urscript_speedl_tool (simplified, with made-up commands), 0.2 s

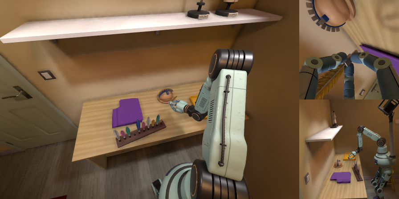R 173 675 545, -50 50 71, -72 21 -66, 9, tips 0 -13 146, 10 6 145, -11 7 146. Base. Camera 834, 0 76 66, 100 0 0

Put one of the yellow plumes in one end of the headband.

speedl(in_tool([0.048, -0.174, 0.048, -0.21, -0.15, 0.62]), a=5)
rq_move(255)
set_thumb([0.000, 0.000, 0.000])
set_index([0.000, 0.000, 0.000])
set_middle([0.000, 0.000, 0.000])
set_base([0.000, 0.000, 0.00])
